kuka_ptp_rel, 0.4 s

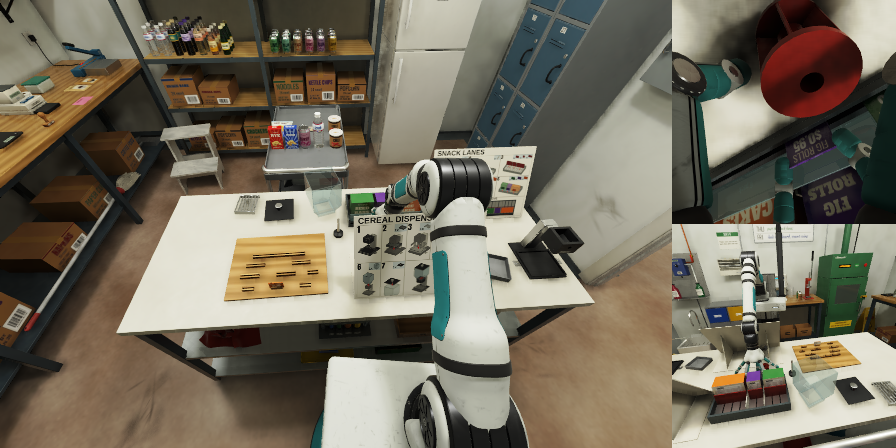R joints -3 53 87 3 25 -7, 724 40 33, 26 4 -96, 96 12 27, 88, tips 0 -52 147, 111 -36 131, 31 42 147, -31 42 147, -112 -36 129. Torso joints 771. Base. Camera 21 192 854, 65 4 -76, 7 -100 0

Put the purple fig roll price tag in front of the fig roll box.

PTP_REL {A1 0.00, A2 0.49, A3 -0.47, A4 0.01, A5 -0.01, A6 -0.01}
GRIP(85.0)
SET_thumb({thumb_x 0.0, thumb_y -2.8, thumb_z 0.0})
SET_middle({middle_x 1.9, middle_y 2.9, middle_z 0.3})
SET_ring({ring_x -2.3, ring_y 3.1, ring_z -0.2})
